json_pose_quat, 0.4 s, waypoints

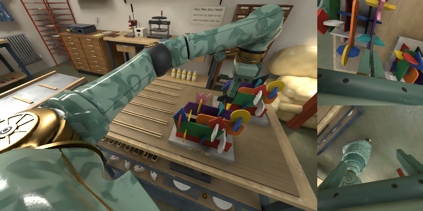R 354 -289 293, 0 0 -100, 0 -100 0, 110. L 573 142 259, 0 -1 -100, 90 43 0, 5. Base. Head 46 41. Camera 118 61 522, 52 54 -66, 72 -69 0
{"right": {"position": [0.354, -0.289, 0.293], "rotation": [0.000, -1.000, 0.000, 0.000], "gripper": 0.110}, "left": {"position": [0.573, 0.142, 0.259], "rotation": [0.002, 0.535, 0.845, -0.003], "gripper": 0.005}, "base": [0.000, 0.000, 0.000], "head": [0.803, 0.715]}

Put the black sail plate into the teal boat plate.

{"right": {"position": [0.354, -0.290, 0.293]}, "left": {"position": [0.573, 0.142, 0.248], "rotation": [0.003, 0.535, 0.845, -0.004], "gripper": 0.000}}
